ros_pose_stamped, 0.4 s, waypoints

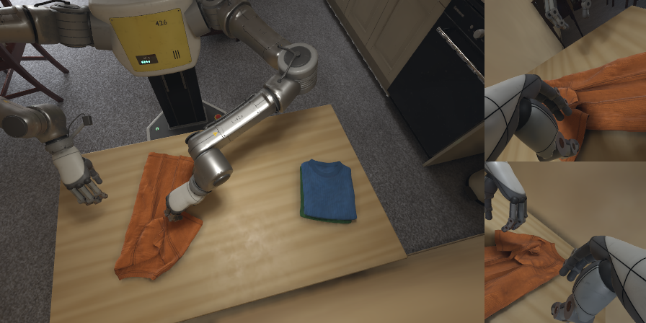R 562 -238 148, 16 9 -98, 97 17 17, 43, tips 14 21 134, 25 81 135, 7 81 135, -11 82 131. L 654 -6 85, 0 -2 -100, -22 98 -2, 39, tips 14 -23 134, 25 -78 135, 7 -79 135, -11 -78 132. Base. Camera 926 111 871, -44 11 -89, 23 97 0
right_pose: {position: {x: 0.5616, y: -0.2381, z: 0.1485}, orientation: {x: 0.638, y: 0.765, z: 0.085, w: 0.031}}
right_gripper: {position: 0.0434}
right_thumb: {thumb_x: 0.0138, thumb_y: 0.0212, thumb_z: 0.1339}
right_index: {index_x: 0.0246, index_y: 0.0806, index_z: 0.1352}
right_middle: {middle_x: 0.0066, middle_y: 0.0811, middle_z: 0.1354}
right_ring: {ring_x: -0.0114, ring_y: 0.0816, ring_z: 0.1314}
left_pose: {position: {x: 0.6537, y: -0.0062, z: 0.0854}, orientation: {x: 0.111, y: -0.994, z: 0.010, w: 0.001}}
left_gripper: {position: 0.0387}
left_thumb: {thumb_x: 0.0141, thumb_y: -0.0233, thumb_z: 0.1344}
left_index: {index_x: 0.0250, index_y: -0.0778, index_z: 0.1352}
left_middle: {middle_x: 0.0067, middle_y: -0.0785, middle_z: 0.1354}
left_ring: {ring_x: -0.0114, ring_y: -0.0785, ring_z: 0.1315}
base: {forward: 0.0000, left: 0.0000, turn_left: 0.000}

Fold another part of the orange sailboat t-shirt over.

right_pose: {position: {x: 0.5168, y: -0.2495, z: 0.1345}, orientation: {x: 0.726, y: 0.685, z: 0.068, w: 0.002}}
right_thumb: {thumb_x: 0.0137, thumb_y: 0.0217, thumb_z: 0.1339}
right_index: {index_x: 0.0246, index_y: 0.0799, index_z: 0.1352}
right_middle: {middle_x: 0.0066, middle_y: 0.0804, middle_z: 0.1353}
right_ring: {ring_x: -0.0113, ring_y: 0.0809, ring_z: 0.1314}
left_pose: {position: {x: 0.6975, y: -0.0070, z: 0.0546}, orientation: {x: 0.169, y: -0.986, z: 0.014, w: -0.004}}
left_gripper: {position: 0.0388}
left_thumb: {thumb_x: 0.0137, thumb_y: -0.0231, thumb_z: 0.1344}
left_index: {index_x: 0.0249, index_y: -0.0782, index_z: 0.1353}
left_middle: {middle_x: 0.0067, middle_y: -0.0786, middle_z: 0.1354}
left_ring: {ring_x: -0.0114, ring_y: -0.0789, ring_z: 0.1315}
base: {forward: 0.0003, left: 0.0001, turn_left: 0.000}
